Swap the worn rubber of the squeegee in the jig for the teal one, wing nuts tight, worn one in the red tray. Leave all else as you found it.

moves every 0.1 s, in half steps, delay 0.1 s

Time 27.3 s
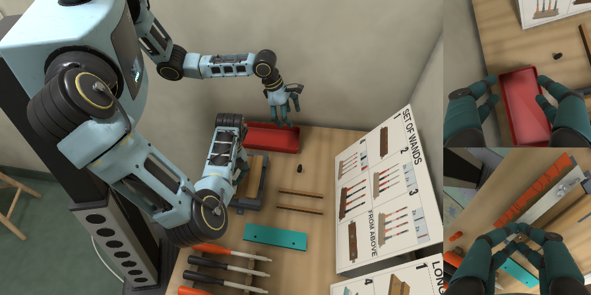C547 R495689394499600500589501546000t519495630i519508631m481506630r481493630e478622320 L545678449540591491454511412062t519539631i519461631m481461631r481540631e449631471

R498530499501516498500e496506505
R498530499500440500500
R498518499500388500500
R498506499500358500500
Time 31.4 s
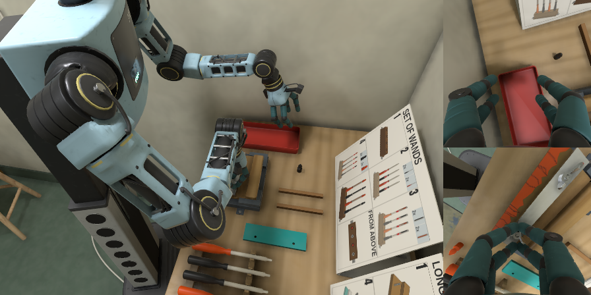C547 R495693394500600500581500558000t519496630i519508631m481506630r481494630e479622321 L545678449540591491454511412062t519539631i519461631m481461631r481540631e449631471

R498500499499350502500t500505498i500491496m500493497r500508497e551460503
R498500499499348502500t500506498i500489496m500492497r500509497
R499500497499346502500t500507497i500488495m500490496r500510496
R501498496500346500500t500508497i500487495m500489496r500511495
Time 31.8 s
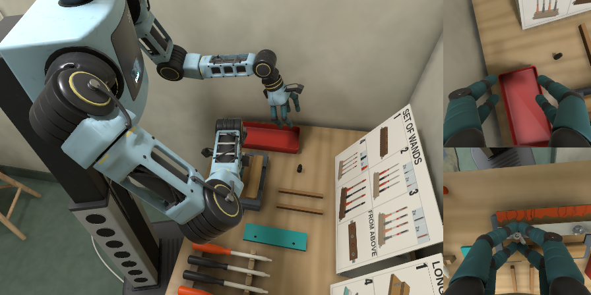C547 R495693394500600500507500600000t519496631i519508631m481506630r481494631e487616321 L545678449540591491454511412062t519539631i519461631m481461631r481540631e449631471

R503498497500346500500t499508496i500486493m500488495r500512494
R507500499500346500500
R508500501500346500500m500488494e539456522
R509498506500344500500
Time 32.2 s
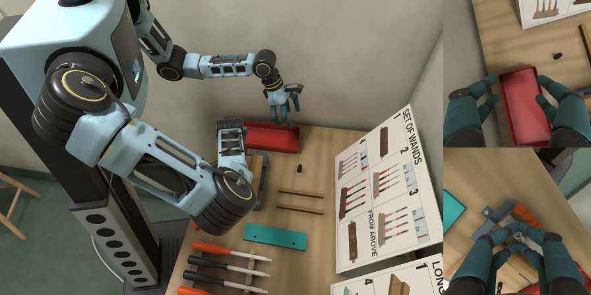C547 R495693394500600500426500568000t519497630i519508631m481506631r481494631e493610323 L545677449540591491454511412062t519539631i519461631m481461631r481540631e449631471

R507498509500356500500
R504498510500374500500
R501492509500436500500t500506497i500488494m500490495r500510495
R497480503500522500500t500499499i500495497m500498498r500502498
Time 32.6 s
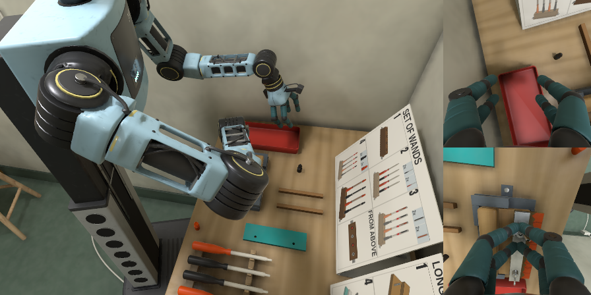C547 R496693395500600500400500505000t519497630i519508631m481506630r481494631e497605326 L545678449540591491454511412062t519539631i519461631m481461631r481540631e449631471

R494472500500596500500t500491500i500504499m500507500r500493500
R493474495500638500500t500489501i500508500m500510501r500491500
R493482495500652500500t500491501
R494490493500654500500e472532483
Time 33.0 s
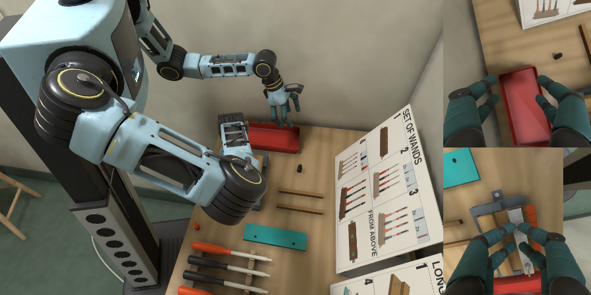C547 R496689395500600500421500562011t519487631i519513631m481513631r481487631e494608323 L545678449540591491454511412062t519539631i519461631m481461631r481540631e448631471

R494496493498654499500
R494500493498654499500m500501500
R493500495500654500500
R494500498501654498500
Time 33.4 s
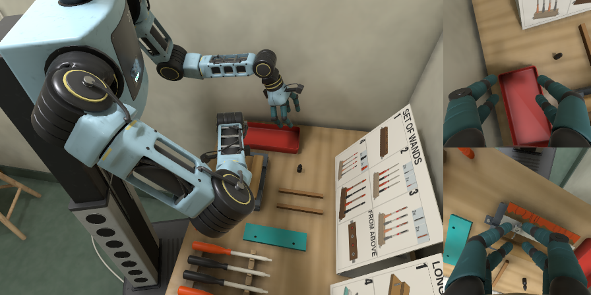C547 R495688394500600499488500599015t519485631i519516631m481516631r481485631e490612321 L545678449540591491454511412062t519539631i519461631m481461631r481540631e448631471

R496500499501654498500
R498500499501654498500e460536497
R498500499500654500500
R498500499500654500500
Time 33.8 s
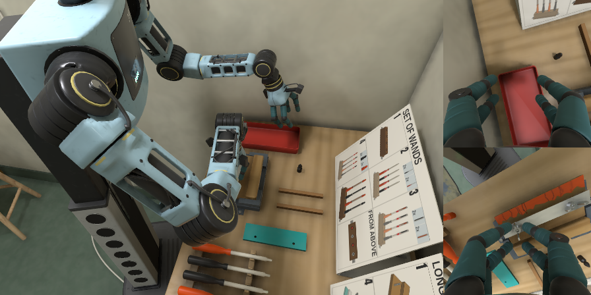C547 R495688394500600500578500563015t519485631i519516631m481516631r481485631e481620320 L545678449540591491454511412062t519539631i519461631m481461631r481540631e449631471

R498500499500656500500
R498500499499654497500
R496500499499654497500e448534512
R496498499499654497500
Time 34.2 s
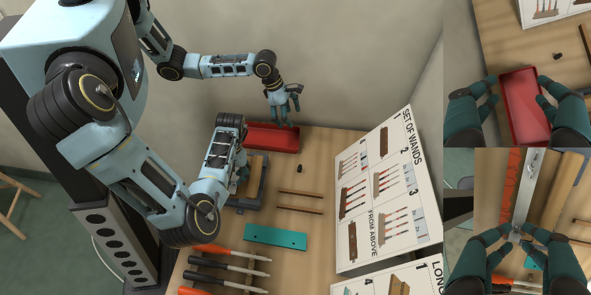C547 R495689394499600500599501490015t519485631i519516631m481516631r481485631e475625321 L545678449540591491454511412062t519539631i519461631m481461631r481540631e449631471

R498498499499654497500
R498500499501654498500
R498500499500654500500e438528525
R498500499500654500500
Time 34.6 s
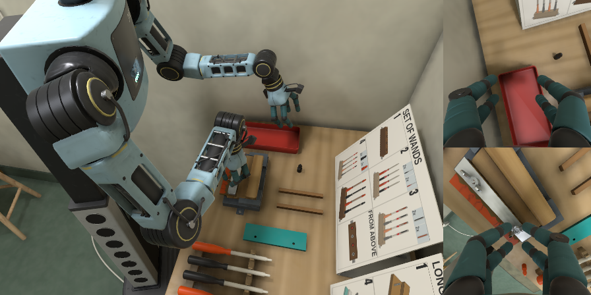C547 R495688394499600500544501410015t519485631i519516631m481516631r481485631e462632325 L545678449540591491454511412062t519539631i519461631m481461631r481540631e449631471

R498508499498644499500
R497526501499626497500e413526556
R497532501499592497500e420520556
R496526499498552499500e443512540
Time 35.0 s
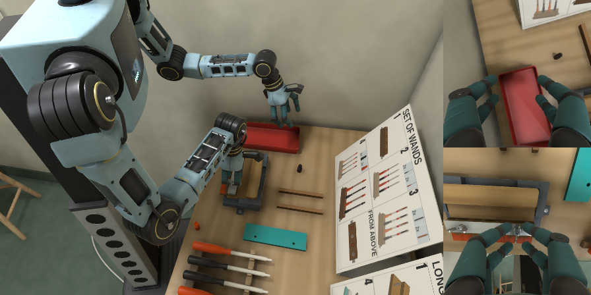C547 R495691394499600501476500403015t519485631i519516631m481516631r481485631e454635329 L545678449540591491454511412062t519539631i519461631m481461631r481540631e449631471

hold
hold
hold
hold
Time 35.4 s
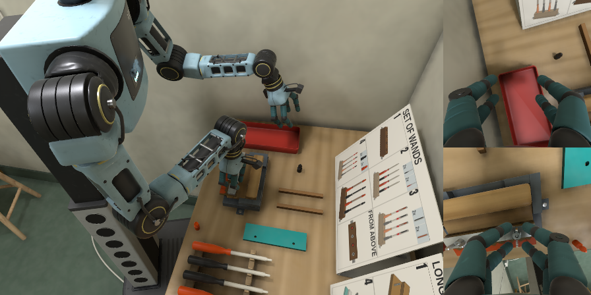C547 R495693394499600500461500408015t519485631i519516631m481516631r481485631e447637335 L545678449540591491454511412062t519539631i519461631m481461631r481540631e449631471

Rt500505500i500495500m500495500r500504500
hold
Rt500505500i500495500m500495500r500504500
Rt500505500i500495500m500494500r500504500
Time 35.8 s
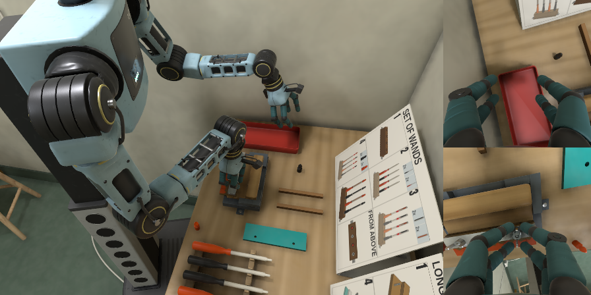C547 R495693394499600500462500408006t519489631i519511631m481511631r481488631e447637335 L545678449540591491454511412062t519539631i519461631m481461631r481540631e449631471

Rt500505500i500495500m500495500r500504500
Rt500505500i500495500m500494500r500504500
R498498499501492498500t500500499i500495500m500499500r500504501
R498498499501452498500t500502499i500498499m500498499r500501500e503500497
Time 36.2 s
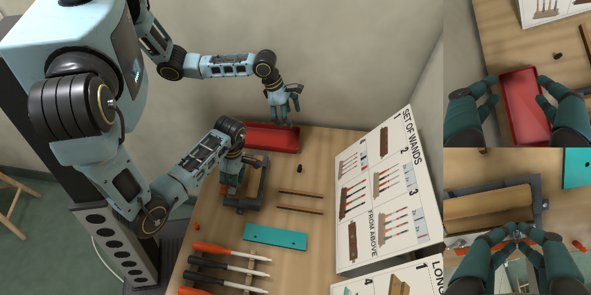C547 R495693394500600500463500407000t519492632i519508632m481508632r481491631e447636334 L545678449540591491454511412062t519539631i519461631m481461631r481540631e449631471

R498500499501404498500t500506498i500493497m500493497r500505498
R498500499500366500500t500509496i500489494m500488494r500510494
R498500499500352500500t500510496i500484492m500486493r500514493
R499498497500348500500
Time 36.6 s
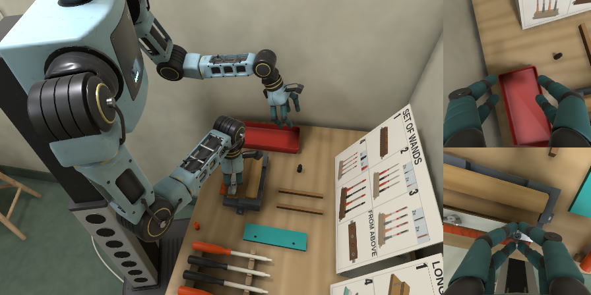C547 R495693394500600500526500403000t519494631i519508632m481506631r481492631e452636330 L545678449540591491454511412062t519539631i519461631m481461631r481540631e449631471

R499498497500348500500e569476461
R499498497500346500500i500485493m500488494
R499498497499346502500
R499498497499346502500
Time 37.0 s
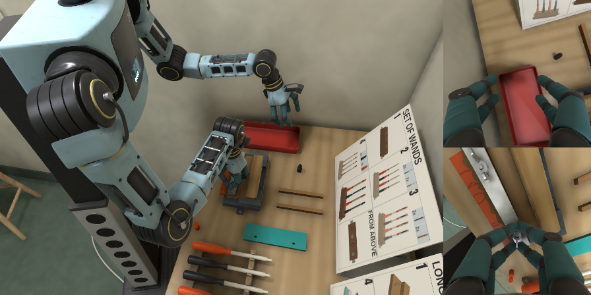C547 R495693394501600500586499450000t519494631i519508632m481506631r481492631e460633326 L545678449540591491454511412062t519539631i519461631m481461631r481540631e449631471

R499498497499348502500
R499498497499348502500e563466482
R499498497499348502500
R499498497499346502500
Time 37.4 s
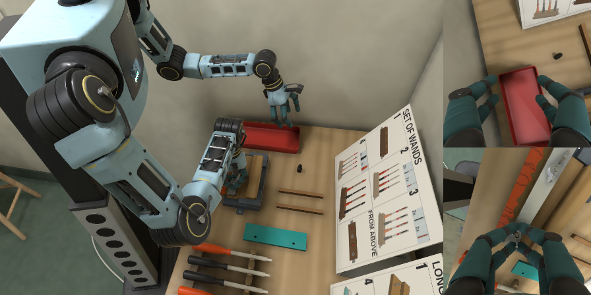C547 R494693394501600500589500545000t519495631i519508632m481506631r481492631e473626322 L545678449540591491454511412062t519539631i519461631m481461631r481540631e449631471

R501498498499346502500
R501498498500346500500
R501498498500346500500
R501498498500348500500e551458503
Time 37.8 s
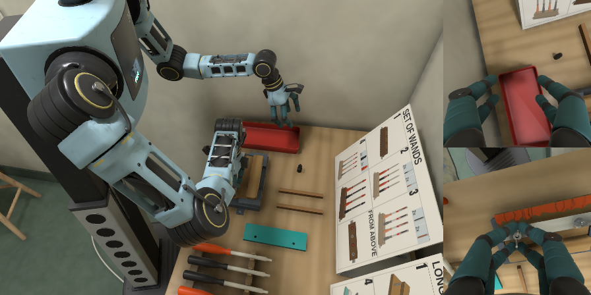C547 R494693394501600500520500598000t519495631i519508632m481506631r481492631e481621320 L545677449540591491454511412062t519539631i519461631m481461631r481540631e449631471

R500498500499348502500
R500498500499346502500
R500498500500346500500
R500498500500346500500
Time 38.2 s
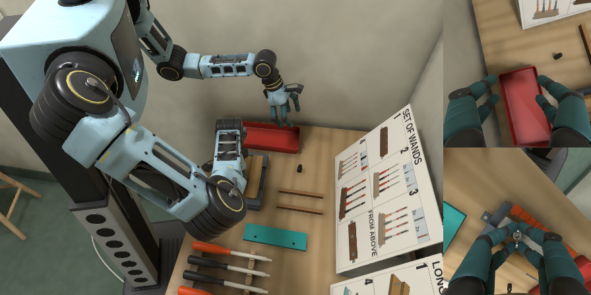C547 R495693394500600500437500577000t519495631i519508632m481506631r481492631e489614321 L545678449540591491454511412062t519539631i519461631m481461631r481540631e449631471

R500498500500346500500t500507497i500485492m500489495r500514493
R500498500500346500500
R500498500500352500500
R498498499500384500500
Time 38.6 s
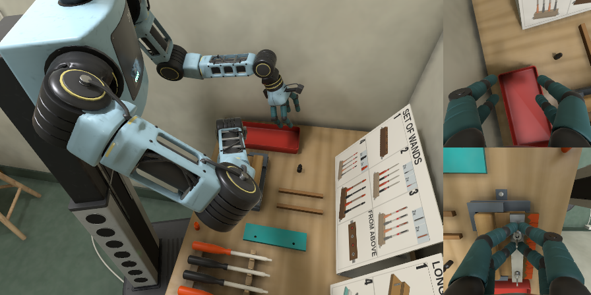C547 R495693394500600500401500510000t519495631i519508631m481506631r481492631e493609323 L545678449540591491454511412062t519539631i519461631m481461631r481540631e449631471

R498498499500416500500
R498494499500436500500e517476511
R498490499500442500500
R498484499500458500500
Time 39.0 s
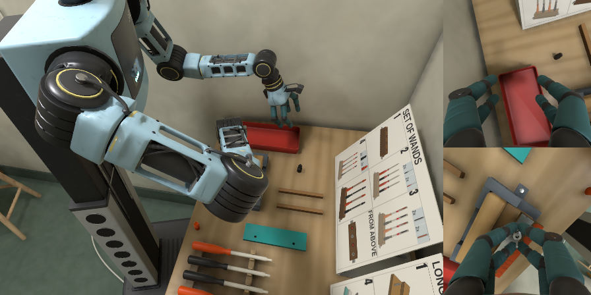C547 R495692394500600500410500455000t519494631i519508631m481506631r481492631e497604325 L545678449540591491454511412062t519539631i519461631m481461631r481540631e448631471

R498482499500476500500
R498484499
hold
hold
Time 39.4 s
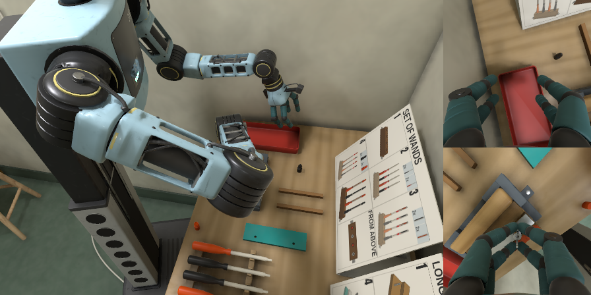C547 R495690394500600500416500446000t519494631i519508631m481506631r481492631e498602325 L545678449540591491454511412062t519539631i519461631m481461631r481540631e448631471

hold
R495492491507526494500
R488486480513554488500
R481486462523588485500
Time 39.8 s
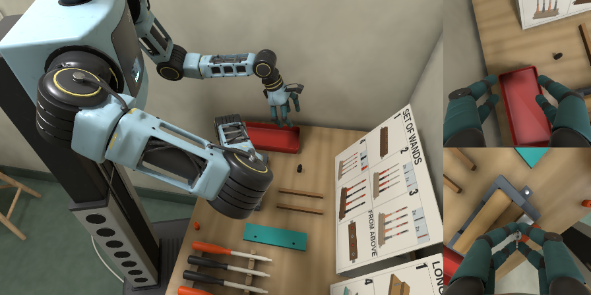C547 R494689393503600503410504457000t519494631i519508631m481506631r481492631e498602322 L545678450540591491454511412062t519539631i519461631m481461631r481540631e448631471

R473490448529610486500
R469496438533624492500
R467498437533628498500
R469500436530630506500
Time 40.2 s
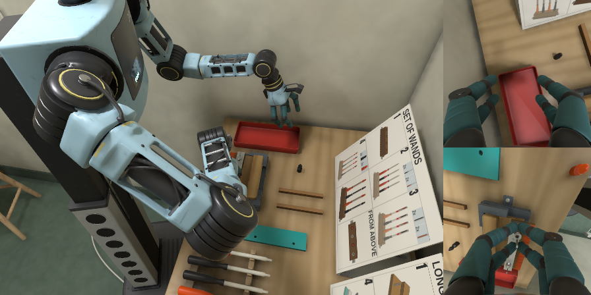C547 R490688384515598514403511523000t519494631i519508631m481506631r481492631e487607305 L545678449540591491454511412062t519539631i519461631m481461631r481540631e448631471

R471504439525630514500
R474512442518630520500
R476524447510630528500
R482538458501630530500
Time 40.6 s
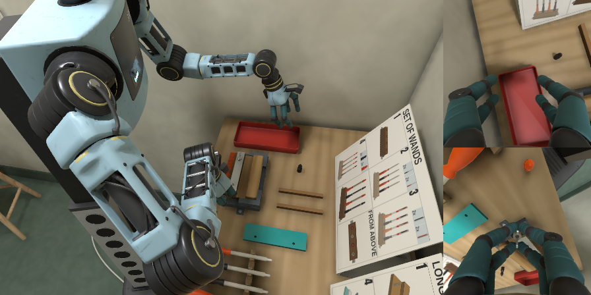C547 R486689374516598514446497584000t519494631i519508631m481506631r481492631e475610295 L545677449540591491454511412062t519539631i519461631m481461631r481540631e449631471

R486552471493626534500e474536516
R493560486488612530500e487540533
R495562496487590523500
R497550501490556513500
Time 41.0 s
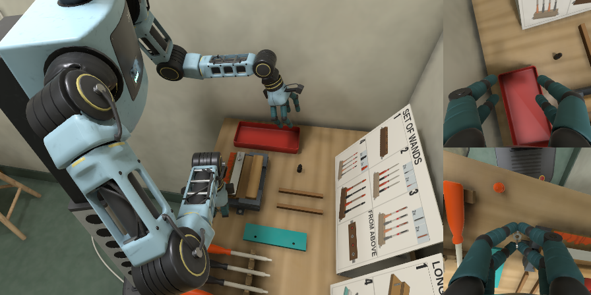C547 R484697370504600504504496600000t519494631i519508631m481506631r481492631e472614297 L545678449540591491454511412062t519539631i519461631m481461631r481540631e449631471

R498538499495528507500
R498528499
R498524499
hold
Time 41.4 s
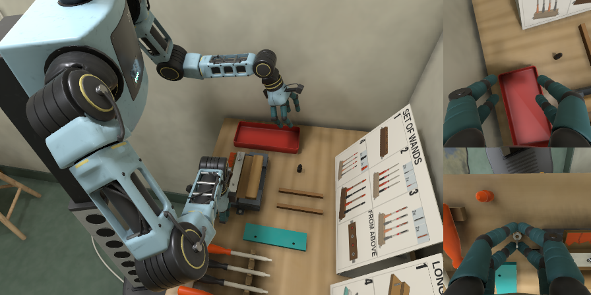C547 R484704370500600500523500597000t519494631i519508631m481506631r481492631e471619301 L545677449540591491454511412062t519539631i519461631m481461631r481540631e449631471

Rt499505498i500488495m500492497r500511495
Rt500502499i500496498m500497499r500504498
Rt500499500i500501500m500501500r500499500
R498500499t500497500i500503500m500503500r500497500
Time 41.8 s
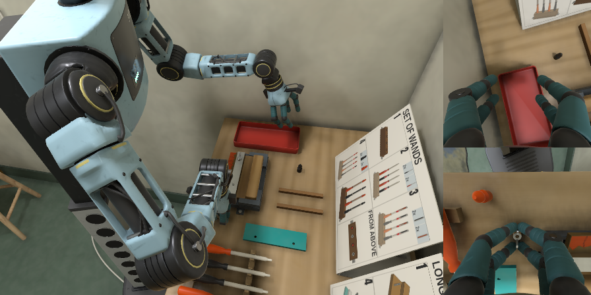C547 R484706370500600500523500597000t519494631i519509631m481507631r481492631e470619302 L545678449540591491454511412062t519539631i519461631m481461631r481540631e449631471

Rt500495500i500505500m500505500r500495500
Rt500490499i500509499m500509499r500491499
Rt500492500i500505500m500507500r500494500
Rt500495500r500497500
